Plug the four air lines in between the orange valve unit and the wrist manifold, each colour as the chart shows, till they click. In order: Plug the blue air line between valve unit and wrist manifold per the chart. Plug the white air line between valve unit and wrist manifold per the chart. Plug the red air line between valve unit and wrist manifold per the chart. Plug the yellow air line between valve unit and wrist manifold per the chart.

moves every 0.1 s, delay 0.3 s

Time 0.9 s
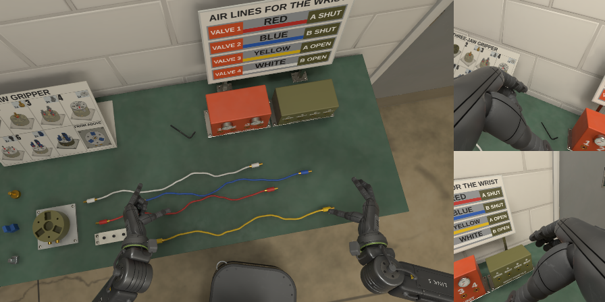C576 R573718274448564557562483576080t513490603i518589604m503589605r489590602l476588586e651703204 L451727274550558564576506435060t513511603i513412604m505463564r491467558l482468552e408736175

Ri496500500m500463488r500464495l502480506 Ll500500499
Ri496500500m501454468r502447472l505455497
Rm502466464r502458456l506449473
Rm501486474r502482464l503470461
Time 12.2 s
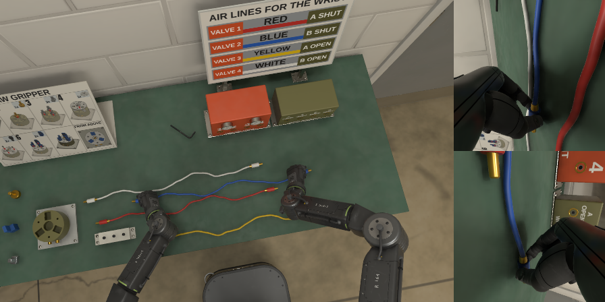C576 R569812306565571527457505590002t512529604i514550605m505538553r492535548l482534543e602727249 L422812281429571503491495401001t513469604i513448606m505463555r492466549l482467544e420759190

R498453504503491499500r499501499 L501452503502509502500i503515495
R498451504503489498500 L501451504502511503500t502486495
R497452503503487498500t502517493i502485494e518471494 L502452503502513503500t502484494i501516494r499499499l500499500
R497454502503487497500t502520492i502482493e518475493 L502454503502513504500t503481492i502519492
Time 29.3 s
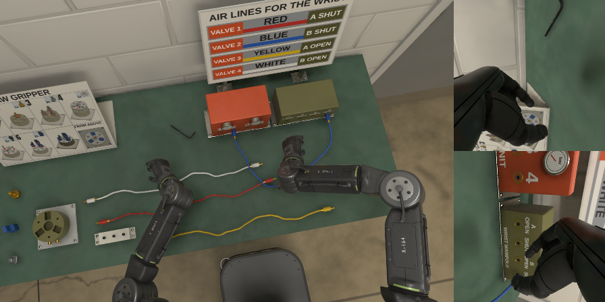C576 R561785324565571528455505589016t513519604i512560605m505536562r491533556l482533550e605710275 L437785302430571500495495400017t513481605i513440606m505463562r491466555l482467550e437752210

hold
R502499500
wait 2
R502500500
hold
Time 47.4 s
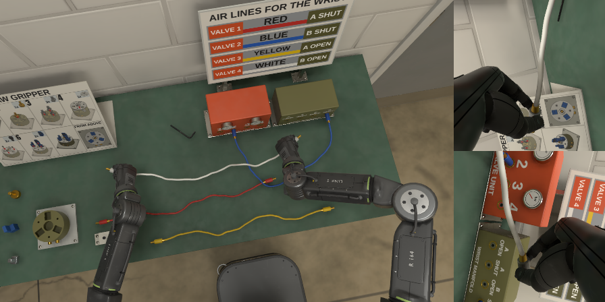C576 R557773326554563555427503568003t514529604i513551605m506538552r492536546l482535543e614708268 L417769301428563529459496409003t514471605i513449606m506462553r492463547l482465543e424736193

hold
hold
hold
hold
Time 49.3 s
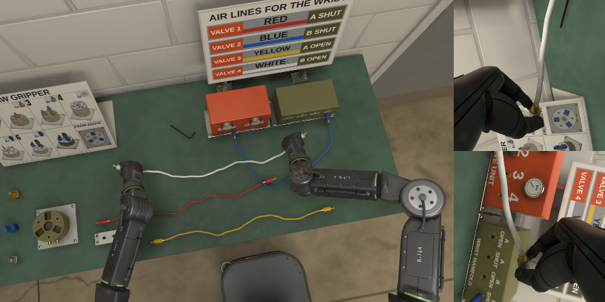C576 R558773327554563555427503568003t514529604i513551605m506538552r492536546l482535543e616708269 L418769301428563529459496409003t513471605i513449606m506462553r492463547l482465543e426736194

R509490494502494499500 L528492498502507502500
R510488493502492499500 L535490498502509503500
R513486492503490498500 L543488498502511503500
R514485491503488498500 L549487497502512503500
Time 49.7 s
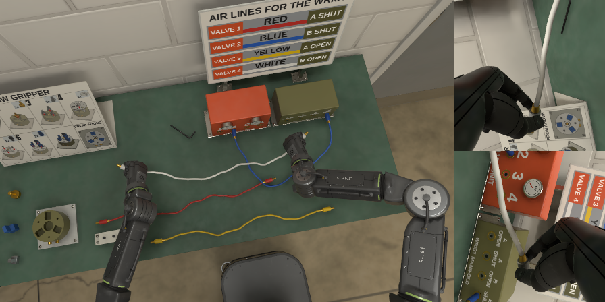C576 R560771326552561560423503564003t513529604i513551605m506538552r492536546l482535543e619706268 L425767301429561534454496411003t513471605i513449606m506462553r492463547l482465543e426736194

R515485490504488498500 L553487497502513503500i503515495
R515485489504487498500 L555487497503514503500t500483493i503518493
R515485490504487499500 L555488498503514503500t500484494i503517494
R516486490504487499500 L555489498503514503500t501481492i503519492
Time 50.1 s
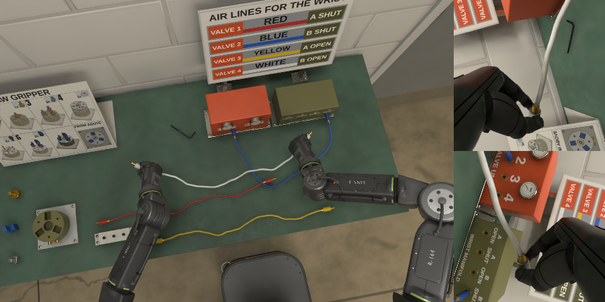C576 R564766323545558568416503554003t513529604i513551605m506538552r492536546l482535543e627703266 L440763301432558545443496418003t513471605i513449606m506462553r492463547l482465543e427737194

R516487490504487499500 L555490498503514503500t501483493i503517493
R516488490504487499500 L555490498503514502500t502486495i503515495
R515489490504487499500e531502481 L555491498503514502500
R515489491504488499500e531503480 L555491498503514502500
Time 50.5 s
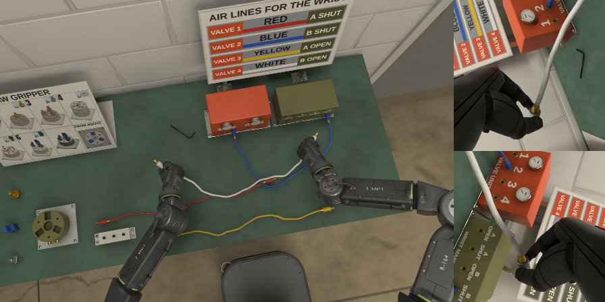C576 R567762321537555575410502543003t513529604i513551605m506538552r492536546l482535543e637702261 L455760301437555555433497426003t512470604i513449606m506462553r492463547l482465543e428739196

R516491491504488499500t501515495i502485495e529506479 L556493498503514502500
R516492491504488499500e527502479 L556494498503513502500
R516494491503487499500t501514495i502487495e526502478 L556496499503513501500
R515495492503487500500 L556497500504514501500
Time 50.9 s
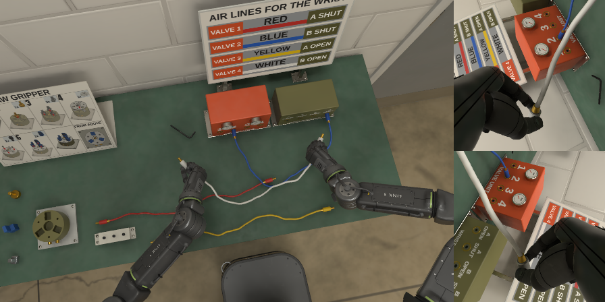C576 R572758318525550583404501529003t513529604i513551606m506538552r492536546l482535543e647702255 L475757301446551567421497439003t512471604i514449606m506462553r492463547l482465543e432742201

R516498492503487500500 L556499500503514501500
R515500493503487500500i502486496 L557502501503514501500
R515503494503488500500 L557504502503513501500
R515506496503488501500 L557508503503513500500
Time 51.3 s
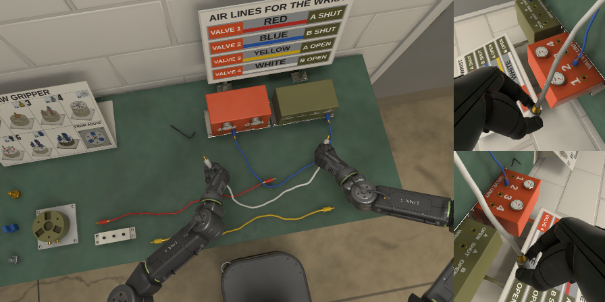C576 R577757316513547587401501515002t513529604i513551605m506538552r492536546l482535543e655703247 L493756301456547576413498451003t512471604i514449606m506462553r492463547l482465543e437746207

R515511497502488501500 L556512505502513500500t503486495e525512522
R514516499501488501500 L555517506502513500500e526512521
R513523503501488500500 L552523510501513500500t504483493i502518493
R511530507501489500500 L549530513501512499500t504480492i503521492
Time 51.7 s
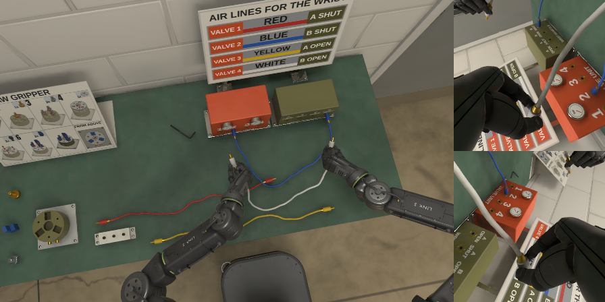C576 R580759315503545589400500503002t513529604i513551606m506538552r492536546l482535543e661707241 L509759302465545582408499461003t512471604i514449606m506462553r492463547l482465543e445751214

R508538512500490500500 L543538519500511499500t504477490i504523490
R506545517498492500500 L537545523498509499500t503475488i505526488
R504550523496493500500 L528550528496508498500t503472486i506528486
R502553528494495499500t502516494i503483493 L519552532494506498500t503471485i506529485
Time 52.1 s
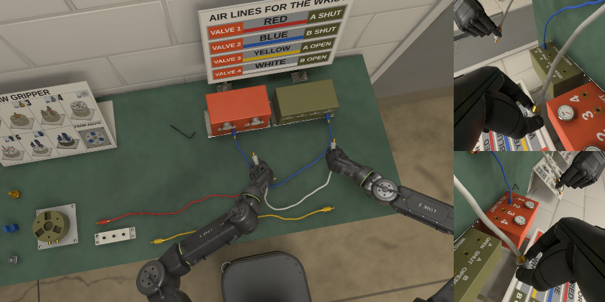C576 R584767317491544590400500490002t513529604i513551606m506538552r492536546l482535543e662715238 L526767307476544586404499474003t514470604i513449606m506462553r492463547l482465543e454755220

R500552532492497499500t503519493i504480492 L510552535493504498500
R497549534490498498500t503522491i504478490 L503549536491503498500t503472486
R494543533489499498500t504524489i502475488e462530525 L498544535489502497500
R492536532488500498500t506525487i499473485 L495536533488501497500
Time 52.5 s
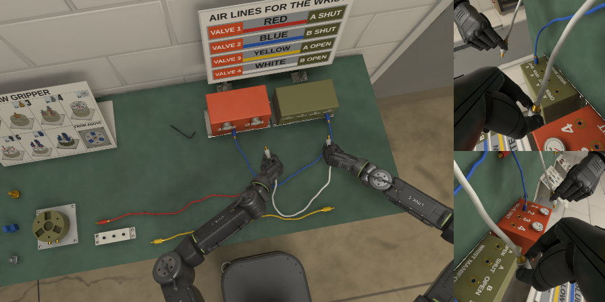C576 R585786327485550585401500483001t512530604i519551606m506538552r492536546l482535543e657731240 L535786318483550585402499481002t514470604i513449606m506462553r492463547l482465543e464757226

R493529528489500498500t509527486i503472485 L494529529488500497500
R493521525490500498500 L494522525489500498500
R494515520491500498500i505473486 L495516519490500498500
R495510515493501498500 L494509516493499498500
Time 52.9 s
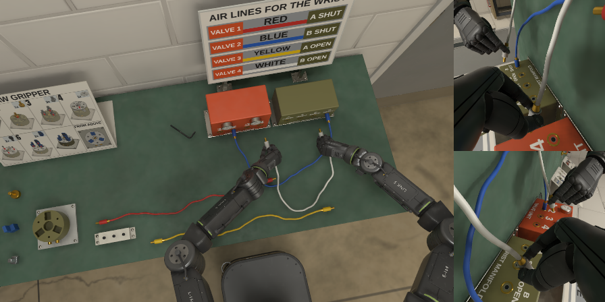C576 R584797336485560579402499482001t510530604i514550606m506538552r492536546l482535543e646739248 L535797327486560579401500483002t514470604i513449606m506462553r492463547l482465543e471751234

R496506510495501498500 L494504511495499499500
R498503506496501499500 L495501507497499499500
R498500503t503525488i505476489
Rt501517494i503484494 L498499500t502475488i505527487
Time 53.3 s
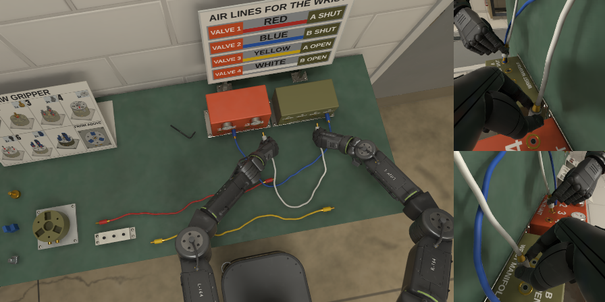C576 R582802342486567573402500482002t515530604i513550605m506538552r492536546l482535543e637740253 L534803334487567573401500483002t514470604i513449606m506462553r492463547l482465543e478741242

Rt500513496i502488496 L499499498499500500500t501482493i504520492
R499499499 Lt500487495i502515494
Rt500514495
Li503515495
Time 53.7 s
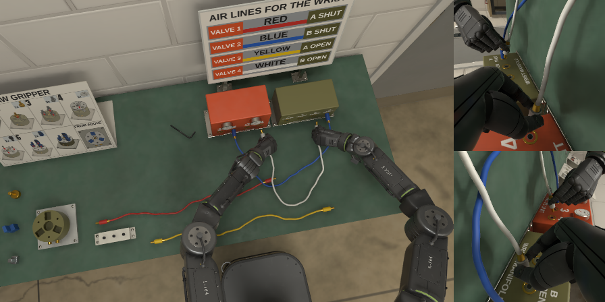C576 R582803343487568572402499483002t516529604i513551606m506538552r492536546l482535543e635740255 L533803335487568572401500483002t514470604i513449606m506462553r492463547l482465543e480738244

hold
hold
L500498496
hold
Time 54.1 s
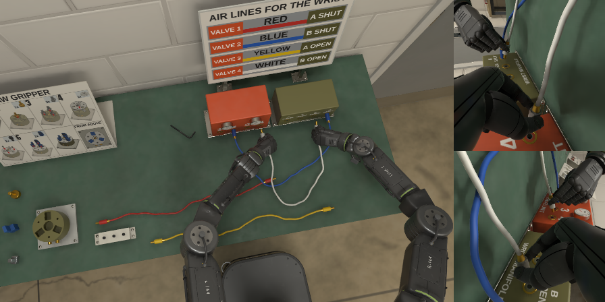C576 R582803343487568572401499483002t515529604i513551606m506538552r492536546l482535543e635740255 L533803335487568572401500483003t513470604i514448606m506462553r492463547l482465543e480737245

R498498498
hold
Rt499514495i502487495
hold
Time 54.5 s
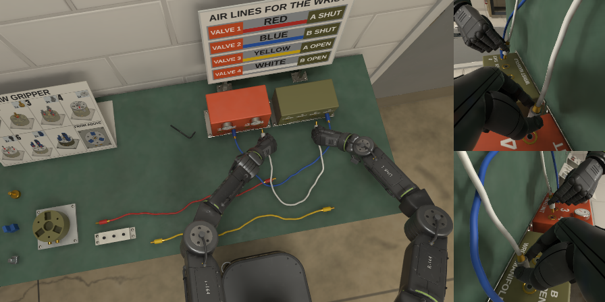C576 R582803343487568572401499483002t515529604i513551606m506538552r492536546l482535543e635740255 L533803335487568572401500483003t513470604i514448606m506462553r492463547l482465543e480737245

hold
hold
hold
Lt502487495i501516494
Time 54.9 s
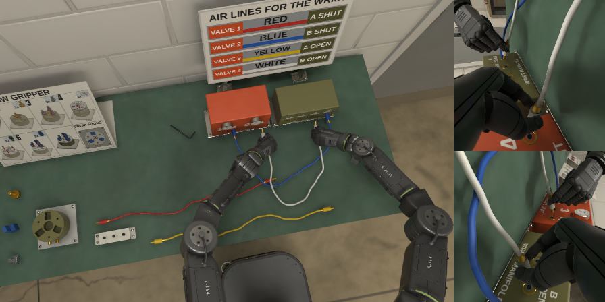C576 R582803343487568572401499483002t514529604i513551606m506538552r492536546l482535543e635740255 L533803335487568572401500483003t513470604i514448606m506462553r492463547l482465543e480737245

hold
R498499500 L499499497
R497500505 L498500500
R496501509 L498498505e510501502
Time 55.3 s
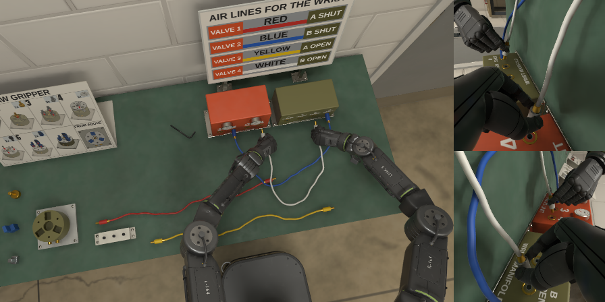C576 R582803343487568572401499483002t514529604i513551606m506538552r492536546l482535543e635740255 L533803335487568572401500483003t513471604i513449606m506462553r492463547l482465543e480737245

R496501512 L498498508e511512497
R496500511 L496498508e510520494
R496499509 L496499506t503484494i503516494e510520493
R497498506501500500500 L495499504501500500500t503481493i503519493
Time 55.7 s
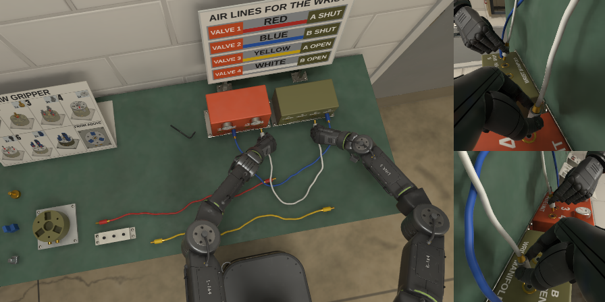C576 R581803346487568572402499483002t514529604i513551606m506538552r492536546l482535543e632741256 L533803338487568572401500483003t513471604i513449606m506462553r492463547l482465543e482737245

R498498504503500500500 L497499501503500501500t503478491i504522491
R499497502505500500500 L498498500505499501500t502481492i503520492
R500497500507500500500 L499497498507499501500t501486496i502515495
R500496498508500501500 L502496497509500501500i497516494e496504497
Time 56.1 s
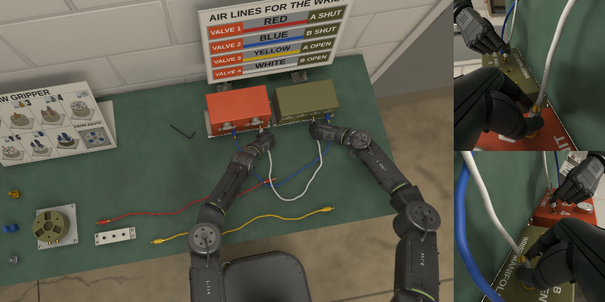C576 R580803349487568572402499483002t514529604i513551606m506538552r492536546l482535543e628742258 L531803340487568572401500483003t514470604i513449606m506462553r492463547l482465543e485742244

R501496498510500502500 L502496496510501501500t506488496i493516493e496515492
R500496499510500502500 L499495498510500502500t508484494i500516493e497522488
R500497500509500501500 L496497500509499502500t508479492i503517493
R499498501507500501500 L496498500507499502500t505476490i504519492
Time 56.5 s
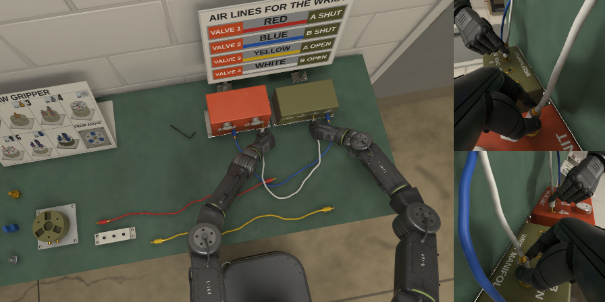C576 R581802349486560578402500482002t514530604i513551605m506538552r492536546l482535543e630744256 L532802340487561578401500483004t512472605i513450606m506462553r492463547l482465543e484743243

R500498500 Lt502474488i504522490
Rt500514494i502485495 Lt501472487i505525489
Rt500517493i503482494 Lt501471485i506527486
Rt501520492i504479492 Lt500471485i506528485
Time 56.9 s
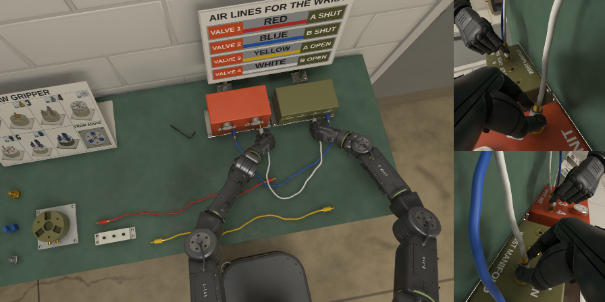C576 R581802349485555582402500482002t514530604i513551605m506538552r492536546l482535543e630747254 L531802340485555582402499483002t518471604i513450606m506462553r492463547l482465543e483748240

Rt502522490i505476490 Lt499472486i506529485
Rt502525488i505474488 Lt499473486
Rt503527486i506472486
L500498497
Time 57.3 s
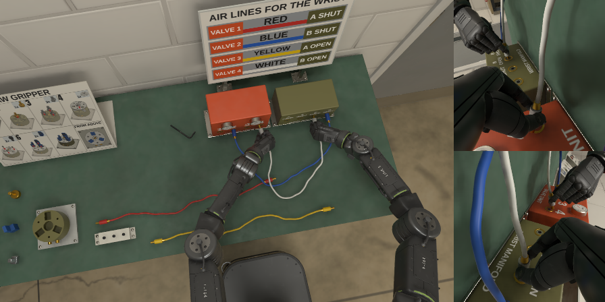C576 R581802349485554583402500482002t514530604i513551606m506538552r492536546l482535543e630747254 L531802340485554583402499483002t518469604i513449606m506462553r492463547l482465543e483749240

Rt502527486 L500499495
L501499493
L501500491t498473486
L503499491t496480491i504523490
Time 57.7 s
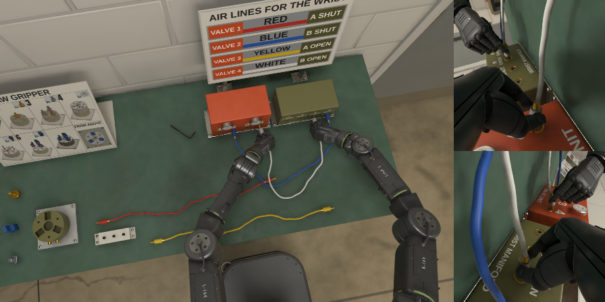C576 R581802350485554583402500482001t514531604i513551606m506538552r492536546l482535543e630747254 L531802340485554583402499483002t517470604i513449606m506462553r492463547l482465543e483749239

L503500491t495488496i502515495
L503500493
L502501494t500486495
Li503515495
